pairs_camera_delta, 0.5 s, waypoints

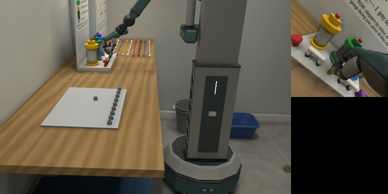R -236 -294 1896, -10 92 37, -99 -10 -3, 3, tips 16 35 124, 17 61 125, 7 45 63. Base. Camera 518, 3 -93 -37

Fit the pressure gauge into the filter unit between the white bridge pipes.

position x=+0 y=+11 z=+5 grip=-3 thumb thumb_x=+5 thumb_y=+32 thumb_z=-15 index index_x=+5 index_y=-32 index_z=-16 middle middle_x=+0 middle_y=+0 middle_z=+0 | base forward=+0 left=+0 turn_left=+0.0
